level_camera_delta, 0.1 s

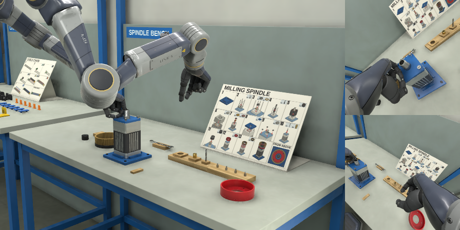R 42 230 1284, -29 94 17, 49 -1 87, 12, tips 15 28 125, 15 66 125, 6 44 74, -10 40 66, -21 39 60. L -221 374 1564, 0 100 1, -73 1 -69, 0, tips 17 -36 106, 19 -56 108, 6 -44 63, -10 -42 57, -22 -41 52. Base. Camera 1382, 0 22 98, 100 -1 0

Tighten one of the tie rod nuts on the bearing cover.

R500500500500500500499t500500500i500500500m500500500r500500500l501500500 L499501500499510500500t500501500i500499500m500501501r501500500l500500500 B500500500
